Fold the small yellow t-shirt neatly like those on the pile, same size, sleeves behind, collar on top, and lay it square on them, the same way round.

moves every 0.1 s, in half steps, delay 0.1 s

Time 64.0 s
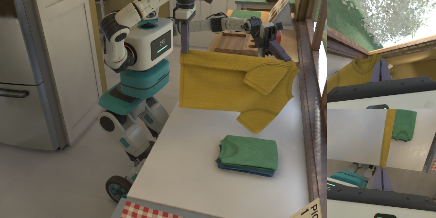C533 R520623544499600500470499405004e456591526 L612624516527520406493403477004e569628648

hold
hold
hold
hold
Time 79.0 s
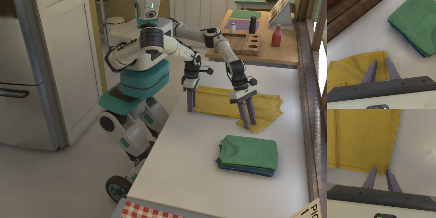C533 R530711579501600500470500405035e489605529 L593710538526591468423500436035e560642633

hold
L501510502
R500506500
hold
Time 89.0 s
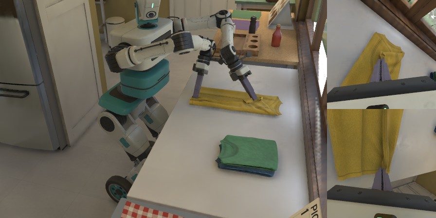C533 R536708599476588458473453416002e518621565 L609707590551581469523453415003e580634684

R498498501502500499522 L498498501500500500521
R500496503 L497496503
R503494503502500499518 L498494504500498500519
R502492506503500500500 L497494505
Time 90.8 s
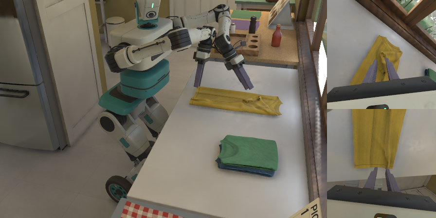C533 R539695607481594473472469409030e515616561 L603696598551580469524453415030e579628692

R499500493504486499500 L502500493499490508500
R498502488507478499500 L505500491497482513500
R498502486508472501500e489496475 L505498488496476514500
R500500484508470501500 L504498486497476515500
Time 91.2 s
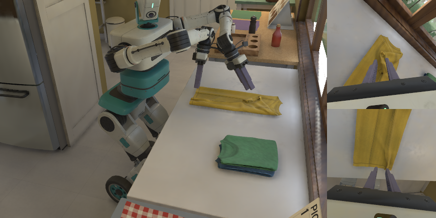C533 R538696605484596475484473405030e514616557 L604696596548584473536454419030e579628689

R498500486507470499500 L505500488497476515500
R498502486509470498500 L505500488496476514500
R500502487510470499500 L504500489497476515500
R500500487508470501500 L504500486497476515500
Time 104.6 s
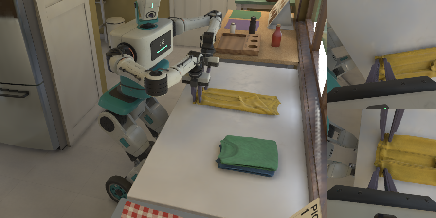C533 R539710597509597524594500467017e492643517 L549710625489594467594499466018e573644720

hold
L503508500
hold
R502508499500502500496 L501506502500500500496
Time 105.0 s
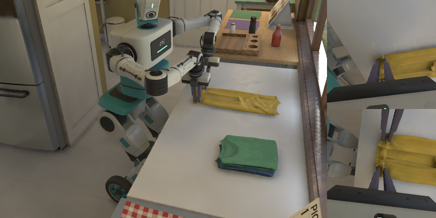C533 R539710597509597524594499467013e492643517 L549710625488594468594500466013e573644720

R500508500500502500504
R499508498500500500508
hold
R499510498500500503504 L500506500502500499497
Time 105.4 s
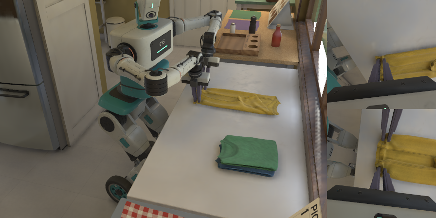C533 R539710597510597524594499466010e492643517 L549710625488594468594500466010e573644720

L500506500502500499497
R499508498
hold
L500508500
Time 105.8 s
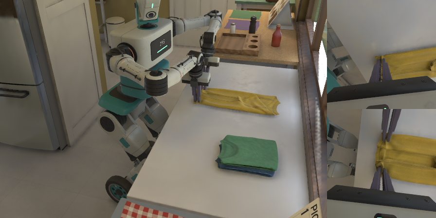C533 R539710596509597524594500466008e492643517 L549710625489594468594499466006e573644720

hold
R500508500500500500490 L500506500500500500490
hold
R499510498
hold
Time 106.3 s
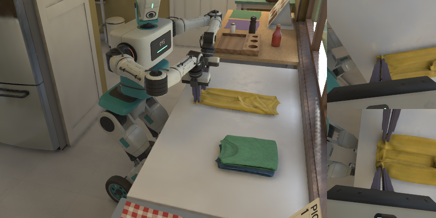C533 R539710596509597524594499466006e492643517 L549710625489594468594499465004e573644720

R499508498
hold
hold
L501508502
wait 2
R502496499500500503500 L503494500501498502500
R503482497 L504480499503498503500
R509466498 L509466495501498502500
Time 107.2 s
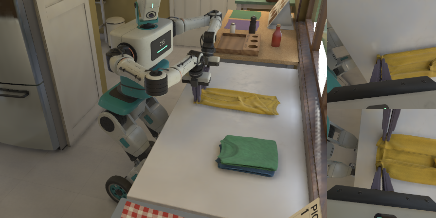C533 R539709596508597524594500466006e492643517 L549709625488594468594500466004e573644720

R515454496 L513456494
R518452493 L516454494
R519454492 L519454492
R522456492 L522456492
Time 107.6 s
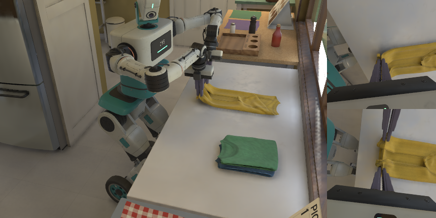C533 R542699595508597524594500466006e492639518 L552699624488594468594501467004e573640720

R525458489498500501500 L526456491
R529458488e509474511 L529458488
R531460490 L531462487
R532464489 L534464487
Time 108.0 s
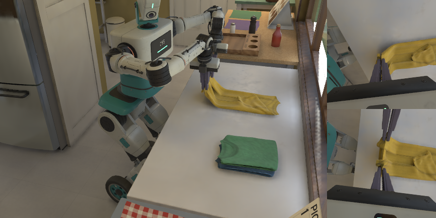C533 R548690593508597524594501466006e494634520 L558690622488594468594501467004e574637718

R535466486 L535464486e503480487
R537468485 L538468486
R540470485 L540470485
R542474485 L541474484
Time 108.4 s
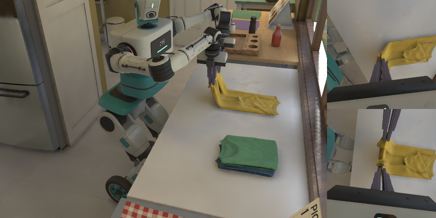C533 R556682590508597524594501466006e497631523 L567682619488594468594501467004e574633715

R543476482500500497500 L541476484500500497500
R543478482499500496500 L544478484499500496500
R546480483498500494500 L546480483498500494500
R548486483498500494500e513484518 L548486483498498494500
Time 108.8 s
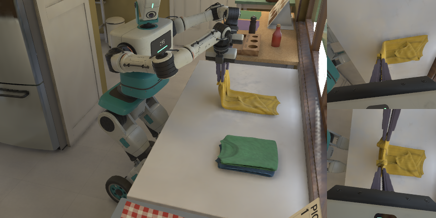C533 R566677586509597524594499467006e500629527 L576677615489594468594499466004e576632710

R547488481496500493500e511486517 L547488481498498494500
R547492481496500493500 L547492481496500493500
R547496481496500493500 L549496480498500491500
R549500480496502493500 L550500482498500491500
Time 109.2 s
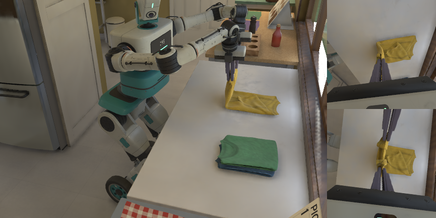C533 R577674583514597522594494467006e504627531 L587674611494594466594494466004e577631706

R550502482498502491500 L547502481496500493500
R548506483498500491500 L547504481496498493500
R546510483498500491500 L547508481498498491500
R547512481496500493500 L546514483497500490500
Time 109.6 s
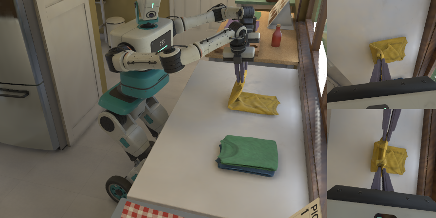C533 R588675579519596520594489466006e507628536 L598675607499594465594489467004e578631701

R546514483495500491500 L546516483495500491500
R544518484497500490500 L544518484496500493500
R543522482497500490500 L541520484498500491500e503504487
R541524484498500491500 L541524484497498490500e502504490
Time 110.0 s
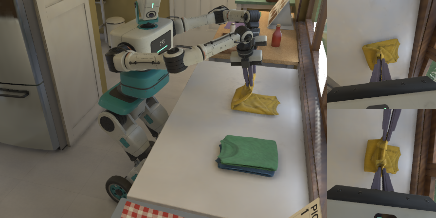C533 R598679575525595518593482467006e511630540 L608679604504593463593483467004e579633698

R540526485495502491500 L540526485495498491500
R538530486495502491500 L538530486495500491500
R534532487497500490500 L535532489497500490500
R531532487497500490500e505510503 L532534489497500490500
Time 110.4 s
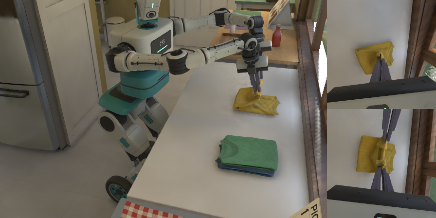C533 R606685572531594515591476467006e513634543 L616685601510591460591475468004e580635696

R529536488497500490500 L529534488495500491500
R529536491498500491500 L528538490496500493500
R525538489498500491500 L525538489498500491500
R521540490495500491500 L521540490497500490500
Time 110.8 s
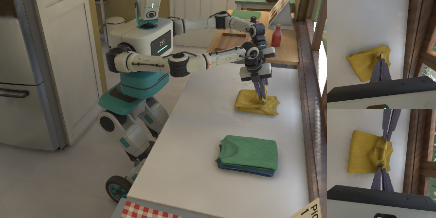C533 R613693570537592514589469468006e515637544 L623693598516589458590469468004e580639695

R519540492495500491500 L518540493497500490500
R516538494497500490500 L515538496495498491500
R512534495498500491500 L512532495496498493500
R506526498498500494500 L509524498498500494500
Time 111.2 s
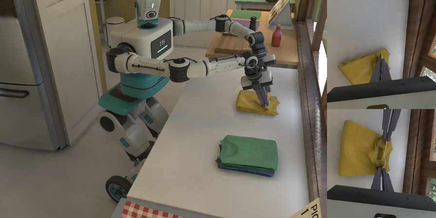C533 R617702568543590511587462469006e515643544 L627702597522587456587462470004e580643695

R504518499 L504518499
R502510499499500498500 L503510500499500498500
L500504500
hold
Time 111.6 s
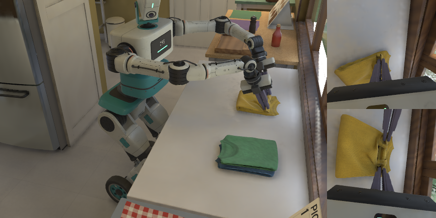C533 R617705568545589511586460469006e514645543 L628705597524586455587460470004e580646695

hold
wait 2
R502498499502500499510 L504498499502502499510
R504494499502500499518 L504494499500502497520
R504490499 L502490499
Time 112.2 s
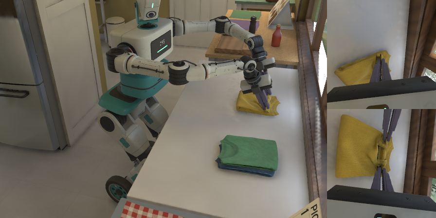C533 R618705568545588511586460469006e514645542 L628705596524586456586460469004e580646695

R501486502502500499524 L500486500500500500526
R496482501 L496482501500500500500
R490478503499500498504 L490480503500500500504
R482480507 L484480508
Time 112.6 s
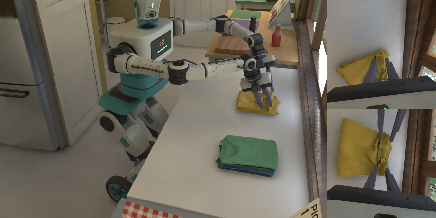C533 R617701568546588512586459469034e514644542 L627701597525586455586459469034e580644695

R476484509 L476484509
R475492508e484486477 L474492509
R476502509 L475502508
R481508508 L482508507
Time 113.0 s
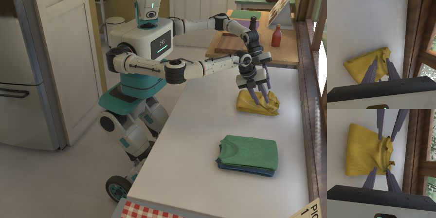C533 R612699570546588511586459469034e511641537 L622698599525586455586459469034e580643699

R487508506 L488510505
L493506504
R498502501
L500500500
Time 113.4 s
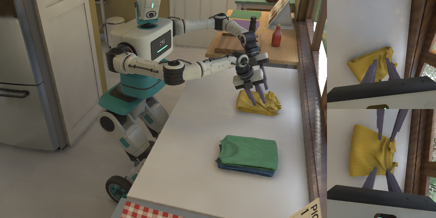C533 R610700571546588511586459469034e509641535 L620700599525586455586459469034e579643701

hold
hold
R506502500 L503502497
R511506501500500500497 L509506495499500498500
R516508500 L514508491
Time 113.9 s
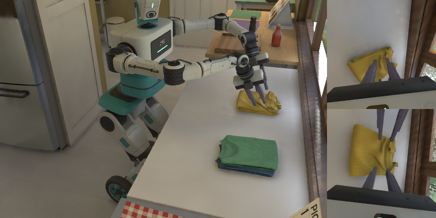C533 R610700571546588511586459469034e509642535 L620700599524586455586459469034e579643701

R522508498499500498500 L518508490497500497500
R525506495498500494500 L522504489496500495500
R526502494496500493500 L524502491496500493500e500498494
R526500491497500490500 L525500489497500490500
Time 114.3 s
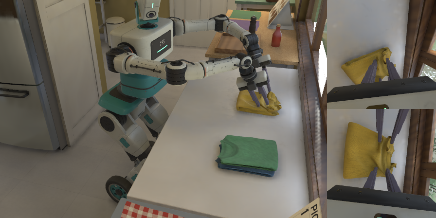C533 R615702570547587511585457469031e511643538 L624702597526585454585457470034e580645699

R527500488497500490500 L526498491497500490500
R525500487497500490500 L526500491496500493500
R525498489495500488500 L526502491496500493500
R526500491495500488500 L525502489496498493500
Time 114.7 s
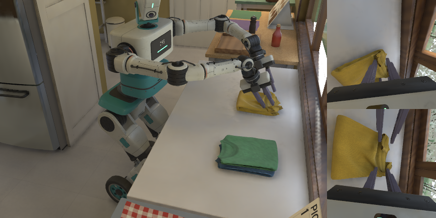C533 R620702568554584509582451471031e512645540 L630702595532582452582451470034e580645698

R526500491495500488500 L525500489498498494500
R525500489495500488500 L526500491498500494500
R524500491495500488500 L524502491498500494500
R524500491495500488500 L526502491499500496500
